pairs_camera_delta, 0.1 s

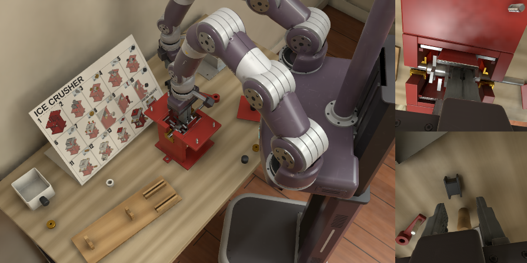R -91 -226 1720, 0 57 82, -52 -70 49, 44. L -42 -45 1507, 0 57 82, 65 -63 43, 5. Base. Camera 1364, 0 -56 -83

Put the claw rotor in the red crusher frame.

R: position x=+2 y=+4 z=-3 rotation rx=-0.1 ry=+0.5 rz=-0.3 grip=+18 | L: position x=+0 y=+0 z=+1 rotation rx=-0.1 ry=+0.3 rz=+0.4 grip=+10 | base forward=+0 left=+0 turn_left=+0.0
